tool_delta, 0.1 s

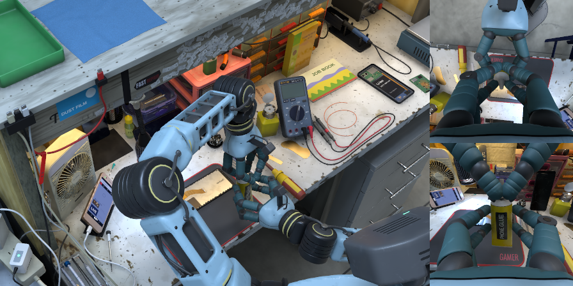R 118 1045 753, -64 19 74, 75 -3 66, 31, tips 19 -23 131, 19 24 131, -19 26 131, -19 -26 131. L 118 986 752, 21 96 -19, -72 3 -69, 0, tips 19 7 130, 19 -6 130, -19 -13 131, -19 14 131. Camera 1158, 3 76 65, 100 -4 0

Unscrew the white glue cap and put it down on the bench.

R500500500500500500485t500503499i500496499m500495499r500505499 L500500495501500496501t500497499i500504498m500506498r500494498
